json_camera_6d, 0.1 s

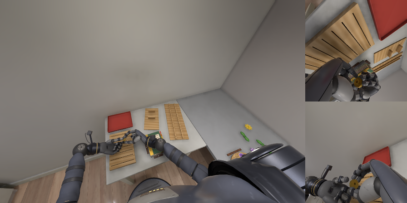R -170 243 649, -93 35 -8, -32 -70 64, 18, tips 15 31 124, 24 63 125, 6 65 125, -10 42 56, -22 42 51. L -187 247 648, 93 -35 9, -16 -62 -76, 18, tips 15 -24 124, 15 -71 125, 7 -43 71, -10 -41 61, -21 -39 55. Base. Camera 771, 0 -68 -74
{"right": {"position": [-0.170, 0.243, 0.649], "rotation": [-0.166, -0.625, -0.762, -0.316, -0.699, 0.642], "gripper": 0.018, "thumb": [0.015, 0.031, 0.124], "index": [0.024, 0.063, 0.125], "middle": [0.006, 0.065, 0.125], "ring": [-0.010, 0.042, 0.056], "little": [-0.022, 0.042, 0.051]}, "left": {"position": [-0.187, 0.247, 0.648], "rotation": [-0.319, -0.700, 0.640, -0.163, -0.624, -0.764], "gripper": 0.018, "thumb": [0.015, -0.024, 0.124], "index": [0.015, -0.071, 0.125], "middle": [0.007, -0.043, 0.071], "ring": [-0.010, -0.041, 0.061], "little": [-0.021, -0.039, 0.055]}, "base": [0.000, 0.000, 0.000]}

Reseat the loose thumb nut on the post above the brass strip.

{"right": {"position": [-0.166, 0.242, 0.649], "rotation": [-0.165, -0.625, -0.763, -0.316, -0.699, 0.642], "gripper": 0.003, "thumb": [0.015, 0.045, 0.120], "index": [0.023, 0.058, 0.123], "middle": [0.006, 0.056, 0.122], "ring": [-0.010, 0.044, 0.055], "little": [-0.022, 0.042, 0.051]}, "left": {"position": [-0.191, 0.249, 0.647], "rotation": [-0.319, -0.699, 0.640, -0.163, -0.625, -0.764], "gripper": 0.019, "thumb": [0.015, -0.023, 0.124], "index": [0.015, -0.071, 0.125], "middle": [0.006, -0.044, 0.073], "ring": [-0.010, -0.040, 0.066], "little": [-0.021, -0.039, 0.057]}, "base": [0.000, 0.000, 0.000]}
